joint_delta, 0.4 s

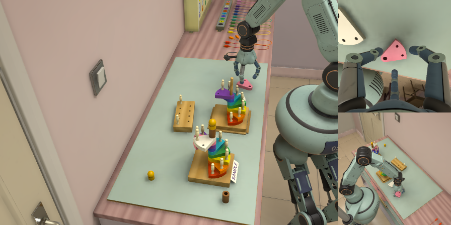R joints 155 34 120 7 35 65, -420 -183 60, 0 0 -100, -69 72 0, 70, tips 0 -38 146, 39 23 146, -40 23 147. Torso joints 205. Base. Camera 797 -948 978, -75 23 -62, 35 94 -7

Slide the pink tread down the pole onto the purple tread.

R496528505508468495501t500500500i500500500m500500500
